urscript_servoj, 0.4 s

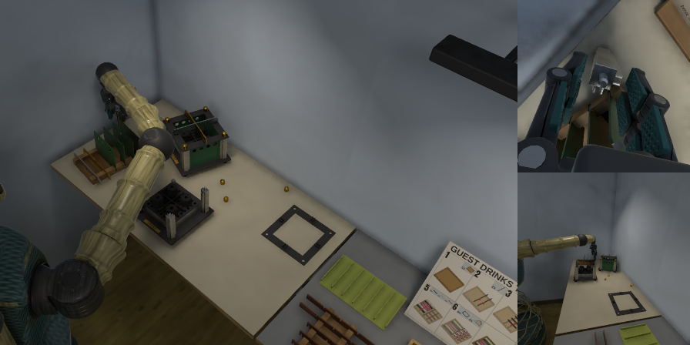R joints 99 22 75 57 -84 -78 46, 1020 -154 886, 17 -3 -99, -20 -98 0, 45. Torso joints 535. Base. Camera -675 -596 2332, 69 -7 -72, -2 -100 8
servoj([1.7254, 0.3757, 1.3073, 0.9889, -1.4597, -1.3602, 0.8076])
rq_move(154)
set_torso([0.535])
set_base([0.000, 0.000, 0.0000])

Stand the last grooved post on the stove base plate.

servoj([1.7254, 0.3789, 1.3082, 0.9930, -1.4589, -1.3537, 0.8093])
rq_move(254)
set_base([0.000, 0.000, -0.0003])
